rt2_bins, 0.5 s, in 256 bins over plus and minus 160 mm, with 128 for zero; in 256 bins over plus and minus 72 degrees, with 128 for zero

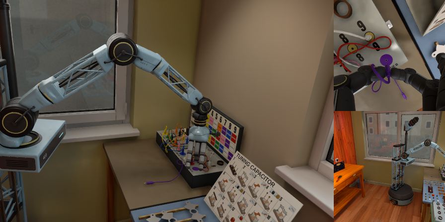R 839 171 902, 4 -11 -99, -26 -96 10, 6, tips 0 -18 157, 30 101 174, 0 11 159, -30 107 171. Base. Camera 609 -1118 1631, 4 93 -35, 100 -2 8

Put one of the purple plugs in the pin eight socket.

0 159 171 141 128 128 120 255 128 129 128 128 124 130 128 127 127 128 128 128 128 128 128
